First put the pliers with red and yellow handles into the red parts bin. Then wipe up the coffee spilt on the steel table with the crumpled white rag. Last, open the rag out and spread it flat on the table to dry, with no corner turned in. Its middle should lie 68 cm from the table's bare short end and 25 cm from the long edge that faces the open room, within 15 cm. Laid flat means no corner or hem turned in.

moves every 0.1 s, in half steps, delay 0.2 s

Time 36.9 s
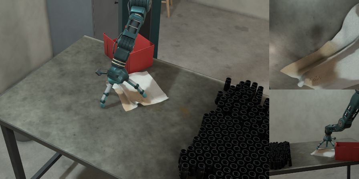C538 R496757570516599496574491567148t500392635i596555637m406554638e518678644

R500482500
R506464499497498499500t500506505i493496504m506497503
R518450499502496503500t500511509i490494507m511494507
R538454498506492510500t500511509i489494508m510494507
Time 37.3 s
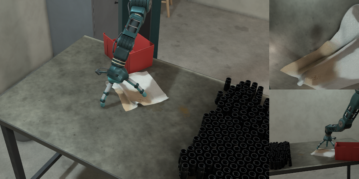C538 R496754570516599495574491567148t500393636i593554638m406554638e518680647

R557470499511486514500t500511508i491495507m509495507
R571484498515484517500t500505503i495497504m505497504
R574488496516484519500t500503502i496498503m504497504
R563492497513486518500t500502501m503498502
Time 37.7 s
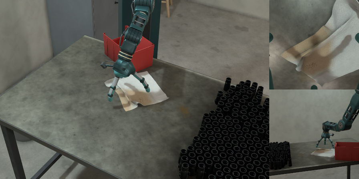C538 R505746570508600502569493572148t500407647i581547647m418547646e525680646

R548494499510488513500t500498499m502499501
R530496499507492508500t500512504i481489507m520489507
R512498500t500501501i499500500m501500500
Rt500508503i492495503m508495503
